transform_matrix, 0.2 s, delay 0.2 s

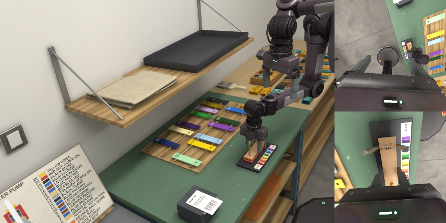R 440 -212 52, 0 0 -100, -42 91 0, 39. L 512 -5 446, 0 0 -100, 0 -100 0, 110. Base. Camera 1224 687 909, -35 -81 -47, -88 45 -13
right matrix: -0.906 -0.424 0.000 0.440 -0.424 0.906 0.001 -0.212 -0.001 0.001 -1.000 0.052; gripper: 0.039
left matrix: 1.000 -0.001 -0.002 0.512 -0.001 -1.000 0.002 -0.005 -0.002 -0.002 -1.000 0.446; gripper: 0.110
base: 0.000 0.000 0.000

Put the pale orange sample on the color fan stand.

right matrix: -0.906 -0.424 0.001 0.440 -0.424 0.906 0.002 -0.213 -0.002 0.002 -1.000 0.051; gripper: 0.054
left matrix: 1.000 -0.001 -0.003 0.512 -0.001 -1.000 0.002 -0.005 -0.003 -0.002 -1.000 0.446
